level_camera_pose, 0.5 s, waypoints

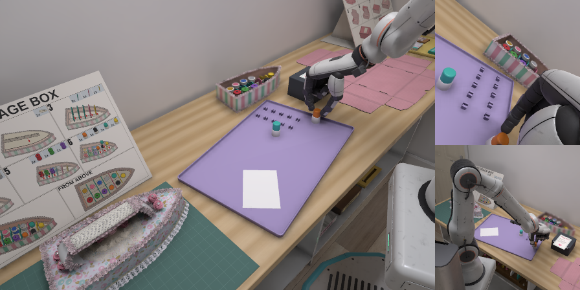R 285 515 785, -3 100 4, -69 -5 72, 8, tips 22 45 176, 22 87 178, 9 62 105, -14 57 93, -30 55 84. Base. Camera 570, -3 64 77, 100 5 0
R571629446497600504431495572008t500500500i500500500m500500500r500500500l500500500 B500500500

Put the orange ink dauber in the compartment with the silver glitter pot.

R568621450497600503426495567000t501509498i502490498m500500492r500500493l501502493
